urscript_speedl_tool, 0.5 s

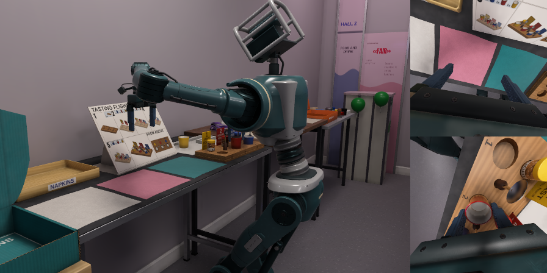R 156 341 1728, 0 100 -1, -100 0 -8, 57. L -240 220 1349, 0 100 0, 51 0 86, 110. Base. Camera 1263, 0 19 98, 100 0 0

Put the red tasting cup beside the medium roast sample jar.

speedl(in_tool([0.000, -0.001, 0.009, 0.00, 0.00, 0.00]), a=5) # right
rq_move(130) # right
speedl(in_tool([0.000, 0.000, 0.000, 0.00, 0.00, 0.00]), a=5) # left
rq_move(0) # left
set_base([0.000, 0.000, 0.000])
